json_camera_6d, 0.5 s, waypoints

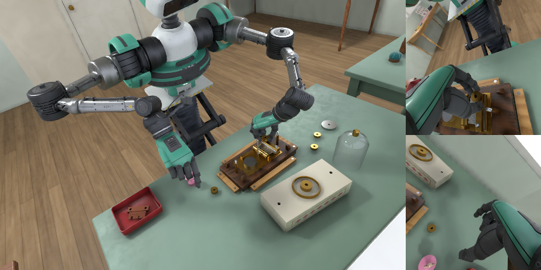R -41 111 698, 16 75 64, 56 47 -68, 54, tips 15 0 125, 15 94 125, 6 43 74, -10 40 66, -22 39 60. L 222 8 882, 15 75 65, 86 23 -46, 18, tips 15 -28 125, 24 -61 126, 6 -60 125, -10 -43 56, -22 -42 51. Base. Camera 674, -16 -75 -64
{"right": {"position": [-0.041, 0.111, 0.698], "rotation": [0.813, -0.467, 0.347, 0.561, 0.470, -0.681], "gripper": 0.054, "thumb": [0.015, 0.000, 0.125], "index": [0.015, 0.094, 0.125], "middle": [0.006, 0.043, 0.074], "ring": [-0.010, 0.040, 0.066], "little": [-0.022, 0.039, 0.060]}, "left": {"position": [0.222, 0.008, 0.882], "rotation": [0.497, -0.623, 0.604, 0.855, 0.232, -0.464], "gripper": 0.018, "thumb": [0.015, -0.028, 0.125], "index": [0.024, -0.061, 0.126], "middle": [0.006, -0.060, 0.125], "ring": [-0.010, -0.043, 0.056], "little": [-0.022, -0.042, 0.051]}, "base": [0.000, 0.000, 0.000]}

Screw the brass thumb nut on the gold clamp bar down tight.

{"right": {"position": [-0.041, 0.111, 0.699], "rotation": [0.813, -0.467, 0.347, 0.561, 0.470, -0.682], "gripper": 0.054, "thumb": [0.015, 0.000, 0.125], "index": [0.015, 0.094, 0.125], "middle": [0.006, 0.044, 0.073], "ring": [-0.010, 0.040, 0.066], "little": [-0.021, 0.039, 0.059]}, "left": {"position": [0.223, 0.008, 0.882], "rotation": [-0.053, -0.643, 0.764, 0.985, -0.158, -0.065], "gripper": 0.029, "thumb": [0.015, -0.023, 0.124], "index": [0.024, -0.068, 0.126], "middle": [0.006, -0.067, 0.125], "ring": [-0.010, -0.042, 0.060], "little": [-0.021, -0.040, 0.054]}, "base": [0.000, 0.000, 0.000]}
